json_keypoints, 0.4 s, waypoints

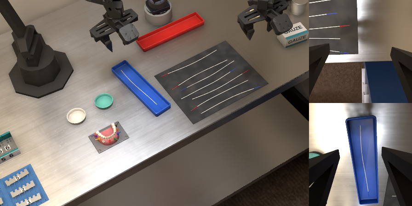R 192 -225 131, 0 1 -100, -17 99 1, 46. L 386 166 166, -5 3 -100, -2 100 4, 66. Camera 1291 -533 1282, -58 21 -79, 43 90 -7
{"right": {"points": [191.5, -226.6, 250.7, 197.4, -257.8, 130.5, 186.5, -193.2, 131.0]}, "left": {"points": [391.8, 162.2, 285.5, 385.2, 209.3, 167.2, 387.2, 123.4, 164.1]}}

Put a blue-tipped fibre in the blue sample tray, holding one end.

{"done": true}
